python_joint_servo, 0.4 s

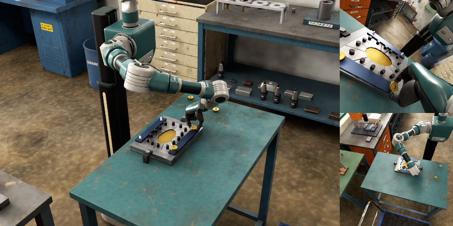R joints 100 41 -115 86 -54 97 47, 465 -187 56, 0 -1 -100, -99 13 0, 12, tips 14 28 124, 15 63 125, 7 45 62, -10 42 56, -22 42 51. Torso joints 651. Base. Camera 1050 -1426 993, -42 74 -53, 88 48 -3
arm.servo_j([1.741, 0.710, -2.011, 1.498, -0.938, 1.695, 0.824])
arm.gripper.move(0.012)
arm.move_thumb(0.014, 0.028, 0.124)
arm.move_index(0.015, 0.063, 0.125)
arm.move_middle(0.007, 0.045, 0.062)
arm.move_ring(-0.010, 0.042, 0.056)
arm.move_little(-0.022, 0.042, 0.051)
torso.move(0.651)
base.move(0.000, 0.000, 0.000)

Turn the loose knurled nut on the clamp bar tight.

arm.servo_j([1.759, 0.990, -2.002, 1.654, -0.818, 1.232, 1.549])
arm.gripper.move(0.000)
arm.move_thumb(0.018, 0.041, 0.121)
arm.move_index(0.017, 0.050, 0.121)
arm.move_middle(0.007, 0.044, 0.063)
arm.move_ring(-0.010, 0.043, 0.055)
arm.move_little(-0.021, 0.042, 0.051)
